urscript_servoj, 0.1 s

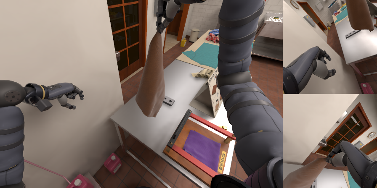R joints 80 34 -21 114 58 -109 30, 519 -190 584, 36 12 -93, 88 29 37, 0, tips 15 41 125, 17 51 126, 6 45 62, -10 43 56, -22 42 51. L joints 34 25 -9 118 52 -95 -4, 526 166 311, 14 -13 -98, -75 63 -19, 20, tips 15 -22 124, 15 -72 126, 6 -43 74, -10 -40 66, -21 -39 59. Torso joints 802. Base. Head -15 45. Camera 129 -21 696, 68 -18 -71, -26 -97 0
servoj([1.3963, 0.5870, -0.3579, 1.9887, 1.0090, -1.9009, 0.5166]) # right
rq_move(255) # right
set_thumb([0.015, 0.041, 0.125]) # right
set_index([0.017, 0.051, 0.126]) # right
set_middle([0.006, 0.045, 0.062]) # right
set_ring([-0.010, 0.043, 0.056]) # right
set_little([-0.022, 0.042, 0.051]) # right
servoj([0.5925, 0.4440, -0.1537, 2.0681, 0.9116, -1.6563, -0.0759]) # left
rq_move(201) # left
set_thumb([0.015, -0.022, 0.124]) # left
set_index([0.015, -0.072, 0.126]) # left
set_middle([0.006, -0.043, 0.074]) # left
set_ring([-0.010, -0.040, 0.066]) # left
set_little([-0.021, -0.039, 0.059]) # left
set_torso([0.802])
set_base([0.000, 0.000, 0.0000])
set_head([-0.2623, 0.7839])

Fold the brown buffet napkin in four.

set_thumb([0.016, 0.055, 0.120]) # right
set_index([0.019, 0.038, 0.121]) # right
set_middle([0.006, 0.045, 0.063]) # right
set_ring([-0.011, 0.044, 0.055]) # right
set_little([-0.021, 0.041, 0.051]) # right
servoj([0.6442, 0.3947, -0.2148, 1.9657, 0.9340, -1.6022, -0.1642]) # left
set_middle([0.006, -0.044, 0.074]) # left
set_head([-0.2604, 0.7839])
